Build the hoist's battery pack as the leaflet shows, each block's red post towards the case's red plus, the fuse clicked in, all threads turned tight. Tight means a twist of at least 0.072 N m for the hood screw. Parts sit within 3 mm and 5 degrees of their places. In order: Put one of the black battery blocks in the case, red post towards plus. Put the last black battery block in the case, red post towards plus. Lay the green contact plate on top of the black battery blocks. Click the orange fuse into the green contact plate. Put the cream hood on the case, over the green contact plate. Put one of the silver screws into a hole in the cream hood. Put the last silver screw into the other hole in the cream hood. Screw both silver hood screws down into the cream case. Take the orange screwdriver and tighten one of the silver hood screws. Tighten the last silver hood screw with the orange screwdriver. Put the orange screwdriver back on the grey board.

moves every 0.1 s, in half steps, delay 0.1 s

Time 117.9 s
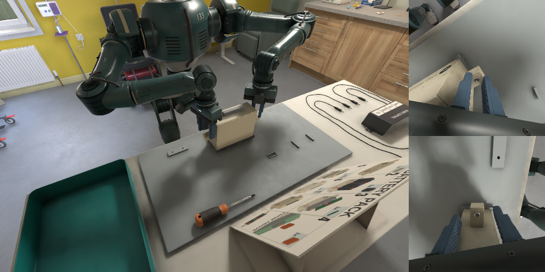C544 R499618377500600501436500577052e425568365 L550617401500600500596500471017e596554459

L522454513495492497500
L551454527491484495500
R500488496501500498500 L574456536489476491500
R498470487502500497500 L581458540485474489500
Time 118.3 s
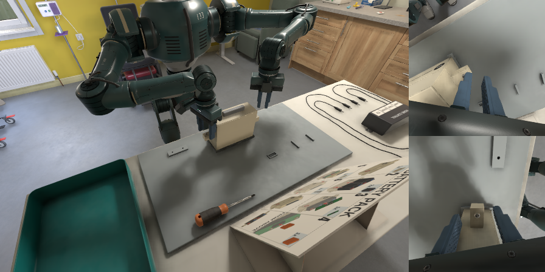C544 R499618377500600501436500577052e425568365 L558607405503600495598496480017e599549466

R495472460503502490500 L580458542485474489500
R495496425507506481500 L581458540486474492500
R493514401508510475500 L579460539486474492500
R490520394508510475500 L579458539484476491500
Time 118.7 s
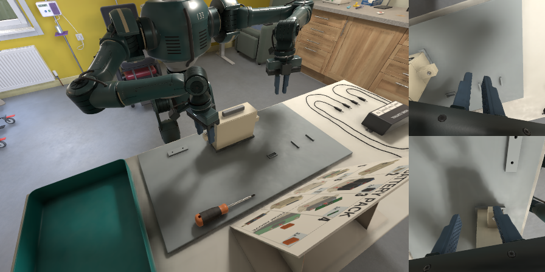C544 R498615365511599505438503579052e419567365 L576598414512598485599488501017e603547486

R491518395506508474500 L568464535487480495500
R494518395507508472500 L549474526490484497500
R492520394509510473500 L531484514495490497500
R490518394511510474500
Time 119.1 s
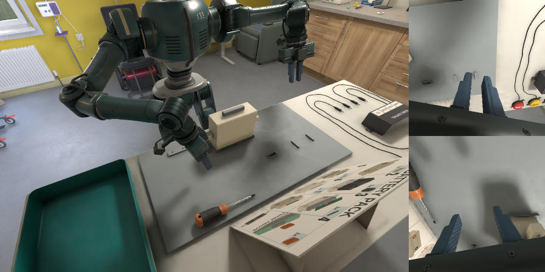C544 R497619341532594509446510583052e411571367 L589591421519596478597485516017e603548502

R491516395511508474500 L502500501
R494516395510508476500
R495514409509506477500
R497510433506506482500
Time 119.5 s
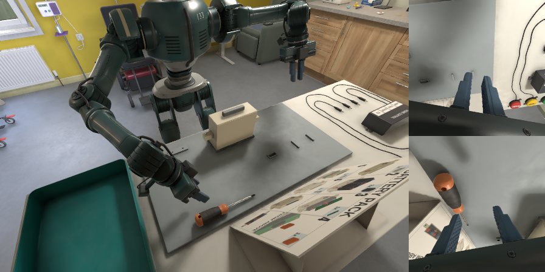C544 R494623318550585514454513588052e416574367 L590590422519596478597484517017e603548504

R500506461503504490500
R502502485 L500500500
R502500497498500499500
hold
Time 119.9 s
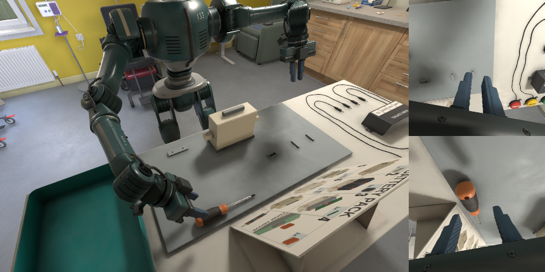C544 R494624311556581515456514589052e424574366 L590590421519596478597484517017e603548504

hold
hold
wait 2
R500502500
hold
